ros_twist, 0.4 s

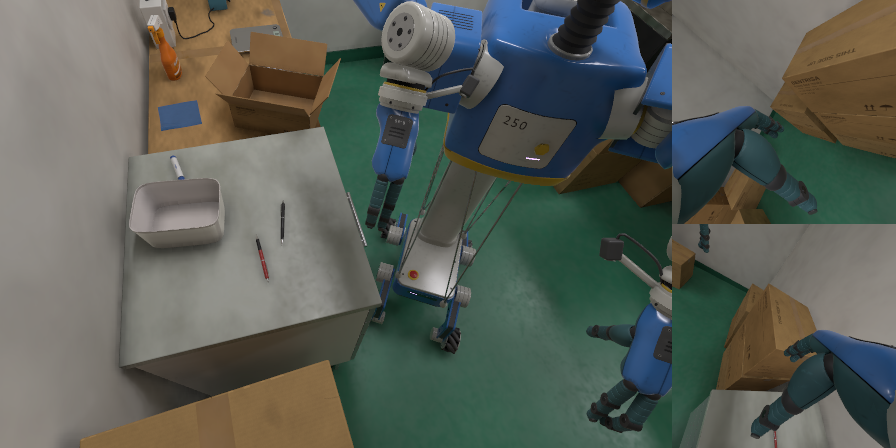R 446 -253 1271, 0 0 -100, 100 0 0, 96, tips 15 -12 123, 21 106 124, 4 106 125. L 604 100 1207, 0 0 -100, -100 0 0, 96, tips 15 12 123, 21 -106 124, 4 -106 125. Base. Camera 795 -248 1731, -50 -12 -86, -30 95 4

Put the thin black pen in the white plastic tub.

right_twist: {linear: {x: 0.000, y: 0.000, z: 0.000}, angular: {x: 0.00, y: 0.00, z: 0.00}}
right_gripper: {position: 0.085}
right_thumb: {thumb_x: 0.000, thumb_y: 0.000, thumb_z: 0.000}
right_index: {index_x: -0.010, index_y: 0.000, index_z: 0.000}
right_middle: {middle_x: 0.001, middle_y: -0.104, middle_z: -0.034}
left_twist: {linear: {x: 0.000, y: 0.000, z: 0.000}, angular: {x: 0.00, y: 0.00, z: 0.00}}
left_gripper: {position: 0.096}
left_thumb: {thumb_x: 0.000, thumb_y: 0.000, thumb_z: 0.000}
left_index: {index_x: 0.000, index_y: 0.000, index_z: 0.000}
left_middle: {middle_x: 0.000, middle_y: 0.000, middle_z: 0.000}
cmd_vel: {linear: {x: 0.000, y: 0.000}, angular: {z: 0.000}}
